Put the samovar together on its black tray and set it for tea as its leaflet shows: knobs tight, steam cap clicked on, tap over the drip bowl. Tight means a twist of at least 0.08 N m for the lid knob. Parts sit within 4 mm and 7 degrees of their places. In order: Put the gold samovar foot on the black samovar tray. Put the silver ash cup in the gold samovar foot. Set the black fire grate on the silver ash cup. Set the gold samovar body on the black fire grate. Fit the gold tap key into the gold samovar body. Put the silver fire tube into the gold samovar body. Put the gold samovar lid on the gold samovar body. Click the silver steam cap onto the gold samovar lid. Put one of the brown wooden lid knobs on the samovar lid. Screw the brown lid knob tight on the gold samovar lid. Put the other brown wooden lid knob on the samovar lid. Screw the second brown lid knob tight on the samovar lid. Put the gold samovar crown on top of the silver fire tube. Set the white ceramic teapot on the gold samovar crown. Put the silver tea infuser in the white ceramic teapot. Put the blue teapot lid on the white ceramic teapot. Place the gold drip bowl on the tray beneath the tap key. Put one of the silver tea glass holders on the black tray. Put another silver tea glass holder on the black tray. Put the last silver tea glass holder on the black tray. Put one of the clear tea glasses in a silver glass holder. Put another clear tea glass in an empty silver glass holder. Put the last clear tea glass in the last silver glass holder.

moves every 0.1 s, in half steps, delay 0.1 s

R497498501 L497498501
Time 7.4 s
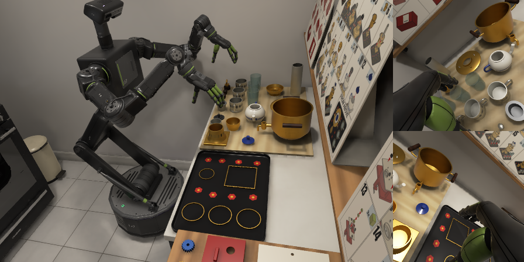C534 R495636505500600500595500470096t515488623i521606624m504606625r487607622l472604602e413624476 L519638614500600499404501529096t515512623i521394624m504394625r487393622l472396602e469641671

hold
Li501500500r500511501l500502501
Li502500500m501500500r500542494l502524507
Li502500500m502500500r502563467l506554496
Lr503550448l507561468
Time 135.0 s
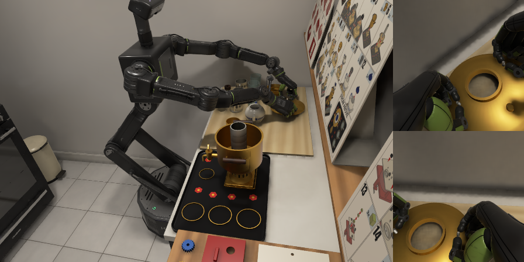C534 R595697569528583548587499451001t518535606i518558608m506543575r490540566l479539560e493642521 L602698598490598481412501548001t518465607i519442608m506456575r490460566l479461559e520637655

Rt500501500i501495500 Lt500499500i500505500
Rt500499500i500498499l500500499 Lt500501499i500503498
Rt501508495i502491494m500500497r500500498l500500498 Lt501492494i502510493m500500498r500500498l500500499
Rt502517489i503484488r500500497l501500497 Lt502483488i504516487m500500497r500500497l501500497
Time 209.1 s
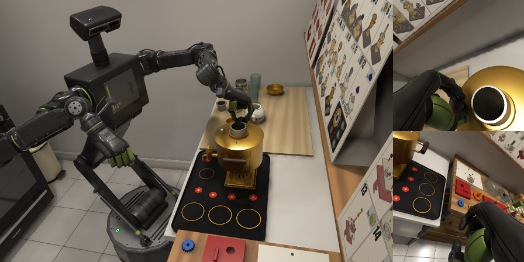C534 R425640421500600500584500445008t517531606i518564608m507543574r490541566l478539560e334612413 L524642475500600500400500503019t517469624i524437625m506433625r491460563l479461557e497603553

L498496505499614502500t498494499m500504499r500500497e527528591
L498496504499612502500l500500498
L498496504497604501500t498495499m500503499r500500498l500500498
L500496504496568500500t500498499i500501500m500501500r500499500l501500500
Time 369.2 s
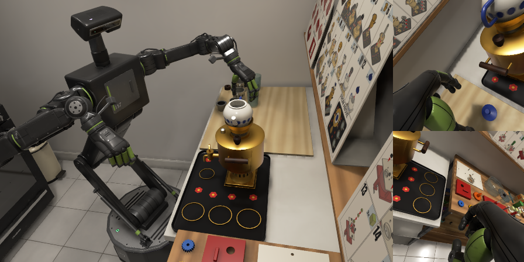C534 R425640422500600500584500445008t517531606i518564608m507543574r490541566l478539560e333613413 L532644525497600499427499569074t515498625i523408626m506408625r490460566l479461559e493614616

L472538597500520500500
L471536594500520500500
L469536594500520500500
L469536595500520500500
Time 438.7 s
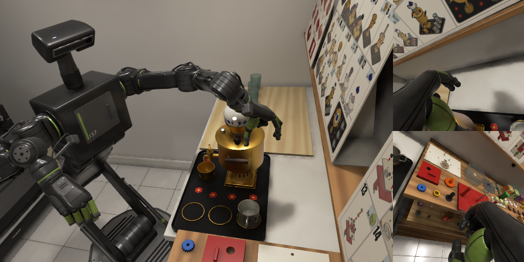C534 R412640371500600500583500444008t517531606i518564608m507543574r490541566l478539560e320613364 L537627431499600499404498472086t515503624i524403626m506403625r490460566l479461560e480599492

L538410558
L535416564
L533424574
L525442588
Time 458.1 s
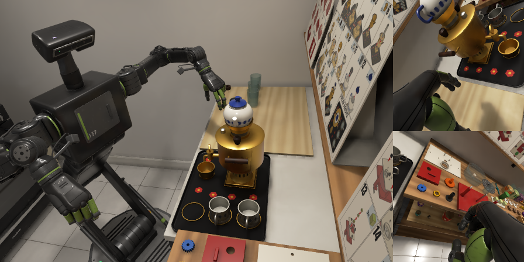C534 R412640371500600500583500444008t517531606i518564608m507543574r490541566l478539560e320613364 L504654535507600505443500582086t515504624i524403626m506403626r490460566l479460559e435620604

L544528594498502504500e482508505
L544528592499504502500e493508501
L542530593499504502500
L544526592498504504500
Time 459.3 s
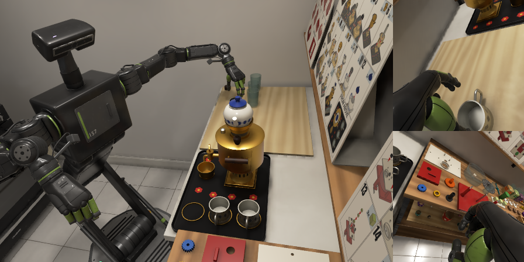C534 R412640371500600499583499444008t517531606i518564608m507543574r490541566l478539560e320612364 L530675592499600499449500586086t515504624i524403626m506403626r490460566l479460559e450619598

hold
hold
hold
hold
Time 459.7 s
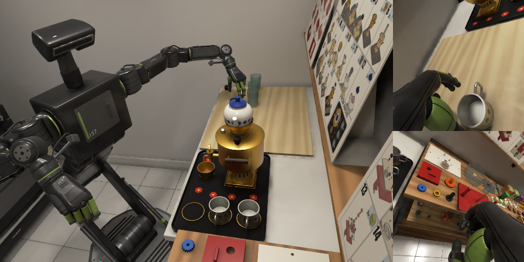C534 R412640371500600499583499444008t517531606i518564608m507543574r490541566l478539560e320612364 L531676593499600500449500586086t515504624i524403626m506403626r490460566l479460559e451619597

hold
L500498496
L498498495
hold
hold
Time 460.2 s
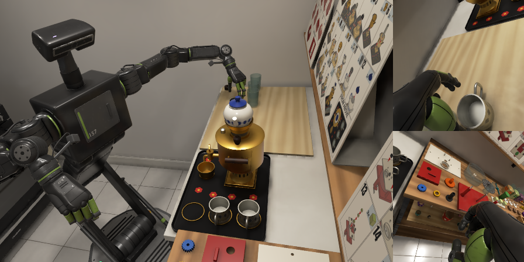C534 R412640371500600499583499444008t517531606i518564608m507543574r490541566l478539560e320612364 L531676593499600500449500586086t515504624i524403626m506403626r490460566l479460559e450619598

L499514497
L499530497501498498500
L499542497
L498546499e504506495
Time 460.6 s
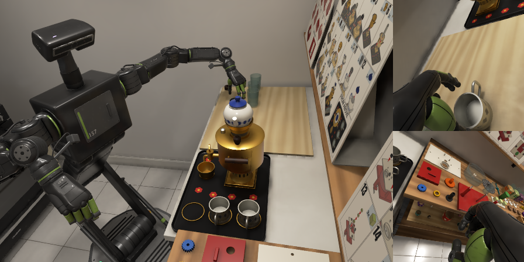C534 R412640371500600499583499444008t517531606i518564608m507543574r490541566l478539560e320612364 L531682593500600500448500585086t515504624i524403626m506403626r490460566l479460559e451619597

L498538499e509508495
L498524499
L499510497
hold
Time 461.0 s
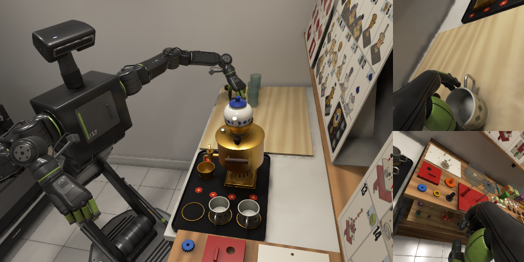C534 R412640371500600500583500444008t517531606i518564608m507543574r490541566l478539560e320613364 L531688593500600500448500585086t515504624i524403626m506403626r490460566l479460559e452620597

hold
Lt500495500i500504500m500504500
hold
Lt500496500i500504500m500504500
Lt500496500i500504500m500505500
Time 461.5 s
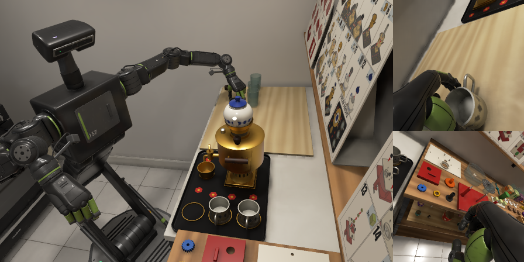C534 R412640371500600499583499444008t517531606i518564608m507543574r490541566l478539560e320613364 L531688593500600500448500585077t515499625i524407626m506407626r490460566l479460559e452620597

Lt500496500i500504500m500505500
Lt500496500i500504500m500505500
Lt500496500i500504500m500505500
Lt500496500i500504500m500505500
Lt500496500i500504500m500500499
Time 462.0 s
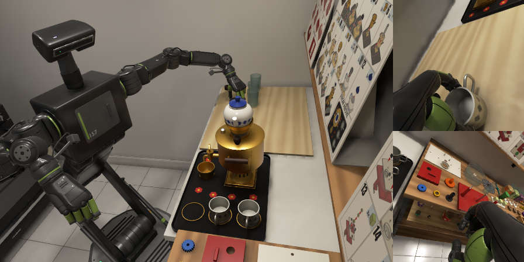C534 R412640371500600499583500444008t517531606i518564608m507543574r490541566l478539560e320613364 L531688593500600500448500585066t515494624i524414626m506413625r490460566l479460559e452620597

Lt499500500i500499500m500500499
Lt500493500i499502500m500504499r500500499
Lt501486500i499506500m500508500r500500497l500500497
Lt501482499i499509500m500509499
Lm500509499r500500497
Lt501482499i500509500m500510499r500500497l501499498
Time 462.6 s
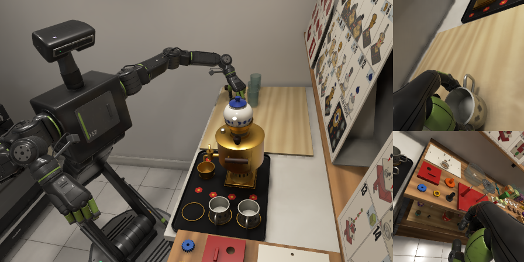C534 R412640371500600499583499444008t517531606i518564608m507543574r490541566l478539560e320613364 L531688593500600500448500585064t515493625i524414626m506414625r490460563l479460556e452620597

Ll501499498
Lr500500497l500499498
L499494497
L499476497t500482499r500499497l500500498
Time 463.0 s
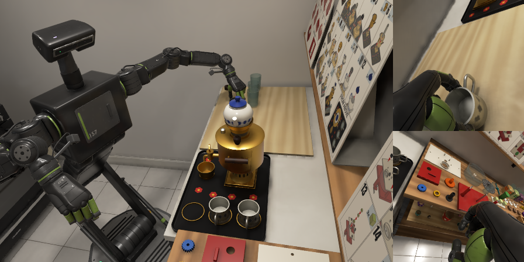C534 R412640371500600499583500444008t517531606i518564608m507543574r490541566l478539560e320613364 L531688593500600500448500585064t515493625i524415626m506414625r490460559l479459554e452620597

L499452497
L501422498l500499498
L499402497r499499499
L494392489
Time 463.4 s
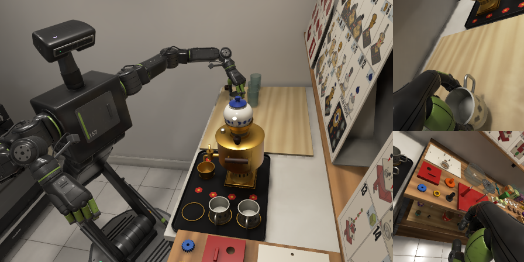C534 R412640371500600499583500444008t517531606i518564608m507543574r490541566l478539560e320613364 L531677592500600500448500585064t515493625i524415626m507414625r491459557l478459552e450620598

L486394478
L473408457t501482499r500499499l500500499
L459428436
L448452420e455514517
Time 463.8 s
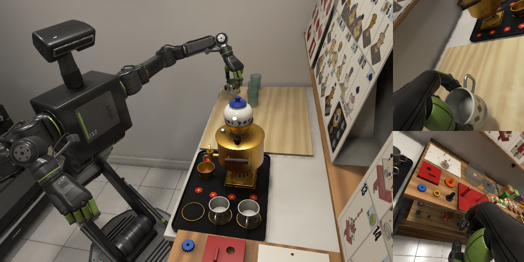C534 R412640371500600499583500444008t517531606i518564608m507543574r490541566l478539560e320613364 L525655584501600500448500585064t515493625i524415626m507414625r490458556l478458551e443620601

L441470410e456518515
L440480408e459516513
L438486407
L440486408499500502500
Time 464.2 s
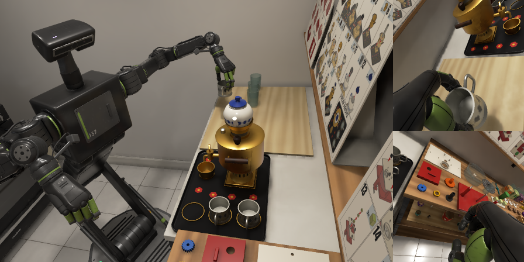C534 R412640371500600499583500444008t517531606i518564608m507543574r490541566l478539560e320613364 L513650565501600500448500585064t515493625i524415626m507414625r490458556l478458551e434623604

L441486406
L441486406
L441486406e498504499
L440486408
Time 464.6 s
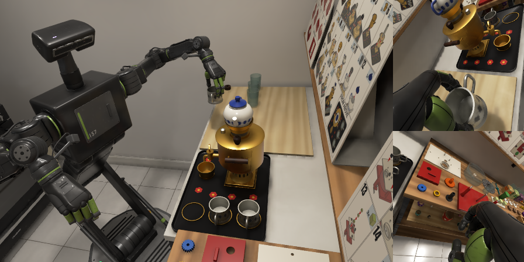C534 R412640371500600499583499444008t517531606i518564608m507543574r490541566l478539560e320612364 L500647545500600501448499585064t515493625i524415626m507414625r490458556l478458551e431623605

L441486406t502482499r500499500
L445486408500502500500
L450486406
L457486400e564486478
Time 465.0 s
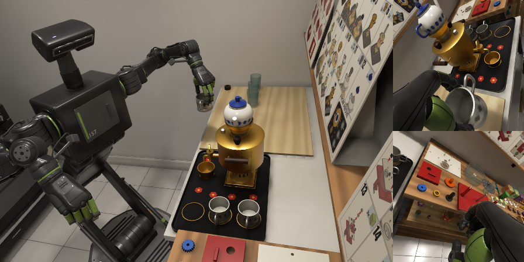C534 R412640371500600499583499444008t517531606i518564608m507543574r490541566l478539560e320612364 L488644525501600501449500586064t516493625i524415626m507415625r490457556l478458551e436621604

L465486397
L473486394
L480488393
L486488393
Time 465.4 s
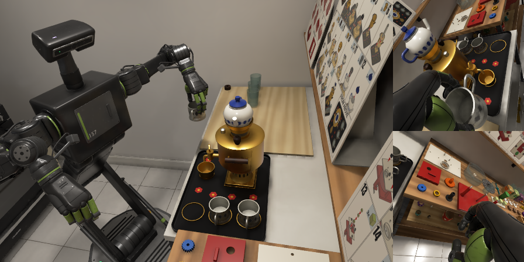C534 R412640371500600499583499444008t517531606i518564608m507543574r490541566l478539560e320613364 L481642502500600501449500586064t516493625i524415626m507415625r490457556l478458551e456616594

L489486392
L489486392
L489488392e583466397
L487488391e572464388
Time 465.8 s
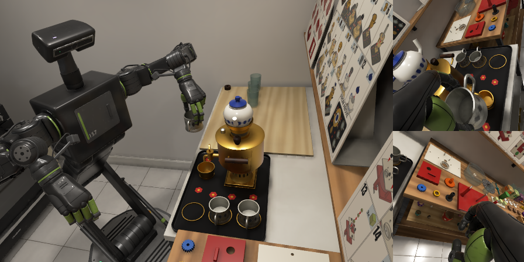C534 R412640371500600499583500444008t517531606i518564608m507543574r490541566l478539560e320613364 L479640482500600501449499586064t516493625i524415626m507415625r490457556l478458551e472611579

L488486394e559468388
L488486394e548474383
L489486392e537474383
L488486394
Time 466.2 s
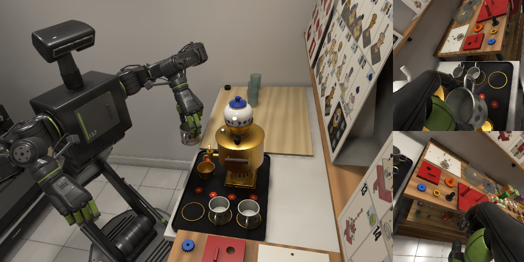C534 R412640371500600500583500444008t517531606i518564608m507543574r490541566l478539560e320613364 L477637455499600501449499586064t516493625i524415626m507415625r490457556l478458551e488603548

L488486394
L487492396
L488504398
L491532413
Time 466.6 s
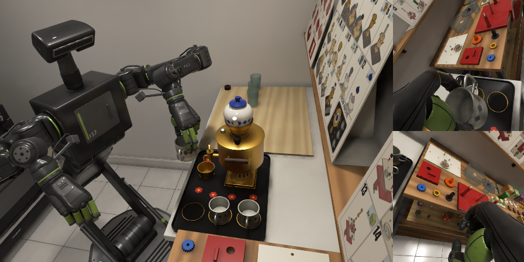C534 R412640371500600500583500444008t517531606i518564608m507543574r490541566l478539560e320613364 L474636434499600501449499586064t516493625i524415626m507415625r490457556l478458551e490600529

L493562431e497522433
L496588459e500534461
L498602484
L500606500
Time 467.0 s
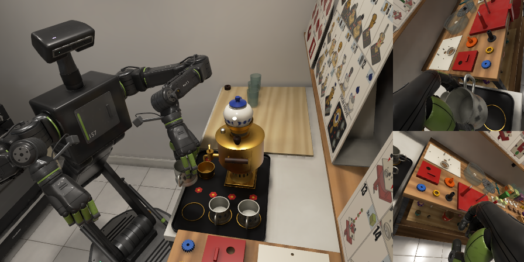C534 R412640371500600500583500444008t517531606i518564608m507543574r490541566l478539560e320613364 L473651421500600501449499586064t516493625i524415626m507415625r490457556l478458551e489604514

L500606504
L500608504
L498604504e499556497
L498586504
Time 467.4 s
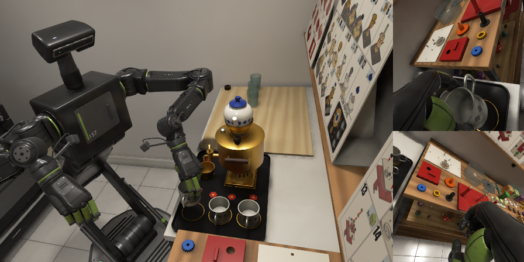C534 R412640371500600500583500444008t517531606i518564608m507543574r490541566l478539560e320613364 L473677421500600501449499586064t516493625i524415626m507415625r490457556l478458551e490620513

L498564504
L501534503
L501510503
hold
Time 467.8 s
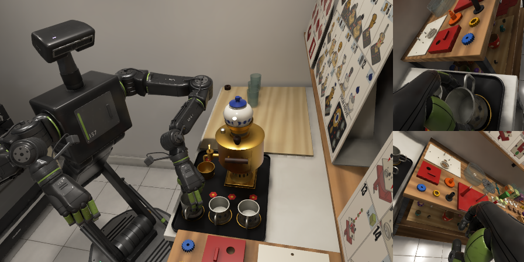C534 R412640371500600500583500444008t517531606i518564608m507543574r490541566l478539560e320613364 L473686421500600500449500586064t516493625i524415626m507415625r490457556l478458551e489626513

hold
hold
L498498504
L499496506t500482498i499508499m500509499
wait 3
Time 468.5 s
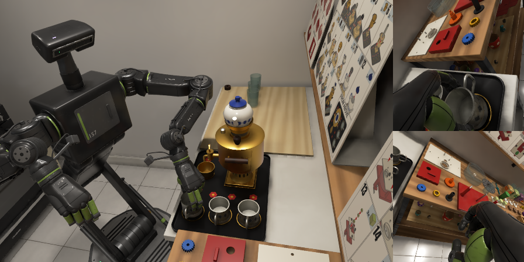C534 R412640371500600500583500444008t517531606i518564608m507543574r490541566l478539560e320613364 L473686421500600500449500586064t515493624i524415625m507414625r490457556l478458551e489626513

hold
L499506502500500496500
L499516502501500494500
L497520501500500496500
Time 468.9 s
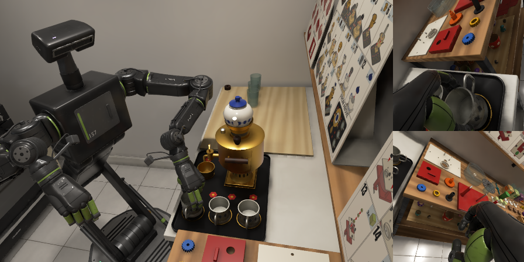C534 R412640371500600500583500444008t517531606i518564608m507543574r490541566l478539560e320613364 L473687421502600501449500586064t515493624i524415625m507414625r490457556l478458551e489627512

L499516502
hold
L498502504
hold
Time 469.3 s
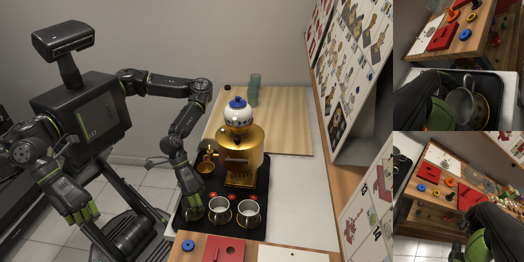C534 R412640371500600500583500444008t517531606i518564608m507543574r490541566l478539560e320613364 L473690421503600500449501586064t515493624i524415625m507414625r490457556l478458551e489628512

hold
Lt500487500i499506500m500507499
Lt500496500i500502500m500502500
Lt500501500i500499500m500499500
Lt500503500i500497500m500497500
Lt500505500i500495500m500495500
Lt500506500i500493500m500493500r500502503l500502504
Lt500504500i500496500m500496500r500503504l500501503
Lt500501500r500502506l501502506
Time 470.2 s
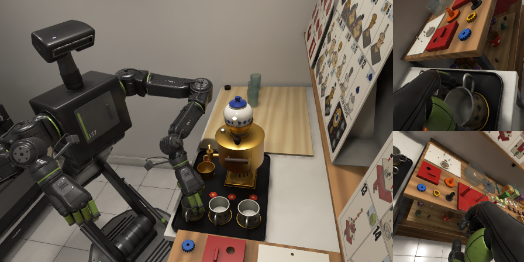C534 R412640371500600500583500444008t517531606i518564608m507543574r490541566l478539560e320613364 L473691421503600500449501586078t515500624i524407625m507407626r490459559l478460553e489628512

Ll501500503
Ll500500503
Lr500500502l500500502
Lr500500502
Lr500500502
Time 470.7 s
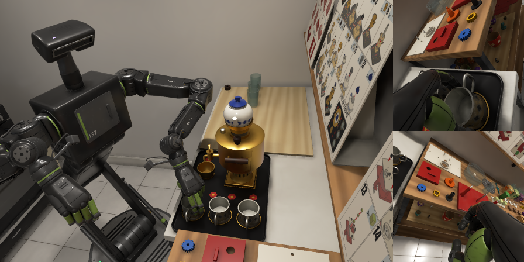C534 R412640371500600500583500444008t517531606i518564608m507543574r490541566l478539560e320613364 L473691421503600500449501586078t515500624i524407625m507407626r490460564l478460558e489628512

L501494503r500500502l501500501
L501478503
L499456502e504468500
L498428504500498500500
L500406504500494500500t500502500i500498500m500498500
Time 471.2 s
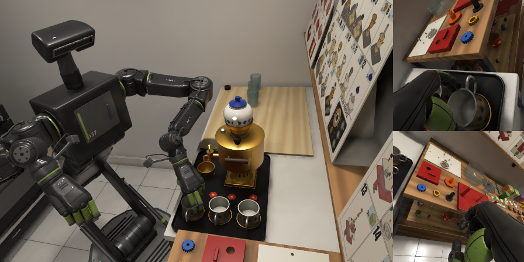C534 R412640371500600500583500444008t517531606i518564608m507543574r490541566l478539560e320613364 L473686421503600500449501586078t515500624i524407625m507407626r490460566l479460559e489625512

L501394503500490500500
L500394504500486500500
L499394513500486500500e497436501
L501398527502486501500
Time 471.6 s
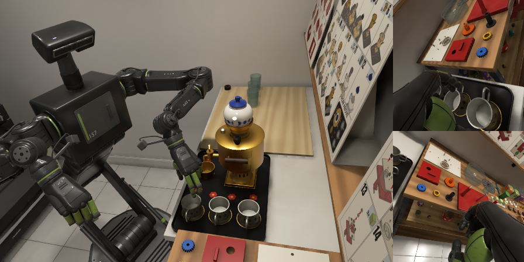C534 R412640371500600500583500444008t517531606i518564608m507543574r490541566l478539560e320613364 L473665421503600500443502582081t515501624i524406625m507405626r490460566l479460559e490614512

L504416554502486501500
L506436579500486500500
L509460598500486500500
L509482607499486502500
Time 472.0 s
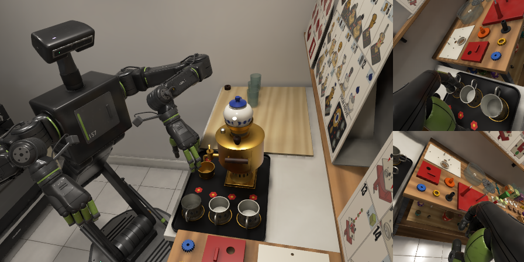C534 R412640371500600500583500444008t517531606i518564608m507543574r490541566l478539560e320613364 L474646434503600500434502575082t515502624i524405625m507405626r490460566l479460559e490603525

L511494608501486503500e496500597
L516496608502486501500e488500600
L520498607502486501500e481504607
L525500605500486500500
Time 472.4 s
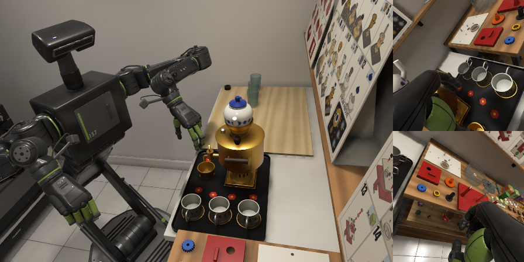C534 R412640371500600500583500444008t517531606i518564608m507543574r490541566l478539560e320613364 L476645454502600500427501568082t515502624i524405625m507405626r490460566l479460559e489603541

L531500603500486500500
L535500603502486501500
L539502600502486501500
L541504599502486501500
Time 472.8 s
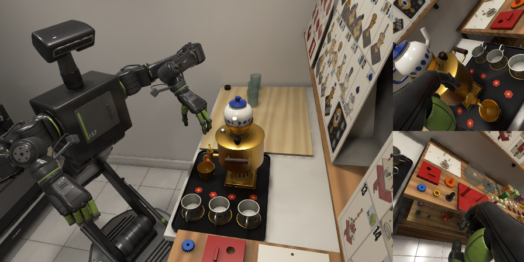C534 R412640371500600500583500444008t517531606i518564608m507543574r490541566l478539560e320613364 L484645479502600500419501559082t515502624i524405625m507405626r490460566l479460559e478609571

L545506596500486500500
L548508594500486500500
L551510593500486500500
L553512592502486501500
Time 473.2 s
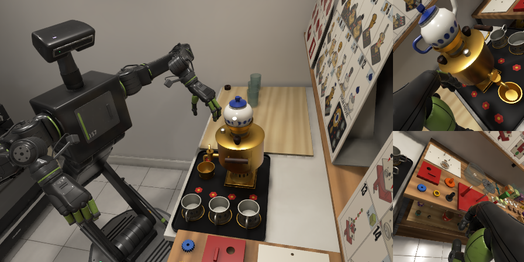C534 R412640371500600500583500444008t517531606i518564608m507543574r490541566l478539560e320613364 L494647500501600501414501551082t515502624i524405625m507405626r490460566l479460559e463614589

L554514590500486500500
L554514590500486500500
L553514587500486500500e445512530
L555514588500486500500e453512523
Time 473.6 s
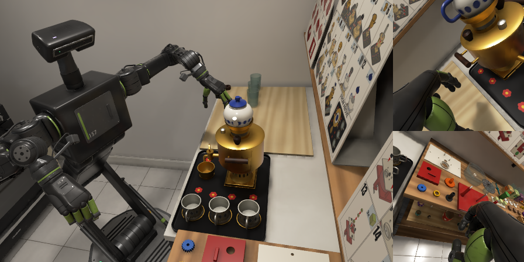C534 R412640371500600500583500444008t517531606i518564608m507543574r490541566l478539560e320613364 L506650519501600501409500541082t515502624i524405625m507405626r490460566l479460559e450617598

L555514588500486500500e461512520
L554514590500486500500e468510514
L554516590500486500500
L554514590501486498500
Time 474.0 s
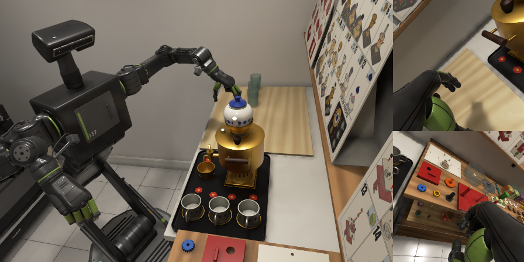C534 R412640371500600500583499444008t517531606i518564608m507543574r490541566l478539560e320613364 L518653539500600500405500532082t515502624i524405625m507405626r490460566l479460559e443619601

L552514589501486498500
L552516589500486500500
L552516589500486500500
L555514588501486498500e509506495
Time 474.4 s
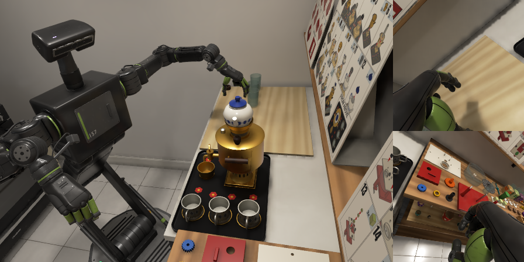C534 R412640371500600500583499444008t517531606i518564608m507543574r490541566l478539560e320613364 L530657558500600500402500522082t515502624i524405625m507405626r490460566l479460559e441619602

L555514588501486498500
L555514588501484498500
L552516589500484500500
L551516586500486500500
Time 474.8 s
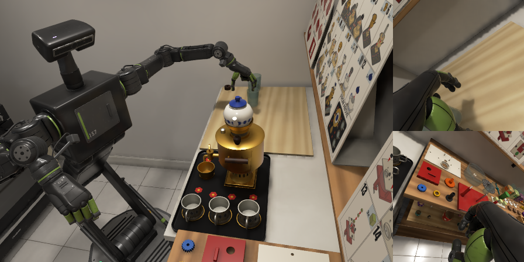C534 R412640371500600499583499444008t517531606i518564608m507543574r490541566l478539560e320613364 L542661578500600500401500511082t515502624i524405625m507405626r490460566l479460559e446619600

L553518587501486498500
L550520584503486499500
L538524563503490499500
L524528539501494498500
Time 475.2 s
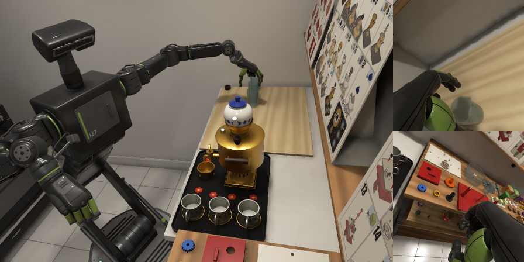C534 R412640371500600499583499444008t517531606i518564608m507543574r490541566l478539560e320613364 L553666597499600500400499501082t515502624i524405625m507405626r490460566l479460559e454617595

L512518518501496498500
hold
hold
hold
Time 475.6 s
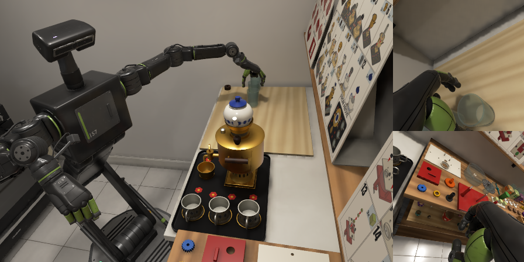C534 R412640371500600499583500444008t517531606i518564608m507543574r490541566l478539560e320613364 L555669600500600500400500499082t515502624i524405625m507405626r490460566l479460559e456617594

hold
hold
L500498496
L498498495
L498496495
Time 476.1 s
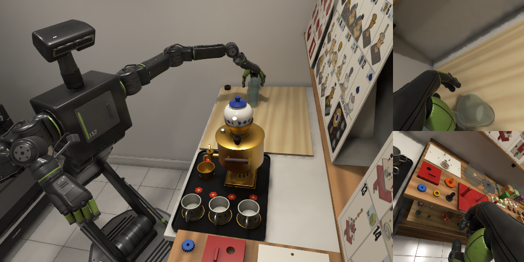C534 R412640371500600499583500444008t517531606i518564608m507543574r490541566l478539560e320613364 L555669600500600500400500499082t515502624i524405625m507405626r490460566l479460559e456617594

hold
hold
hold
L497522497
L495546496
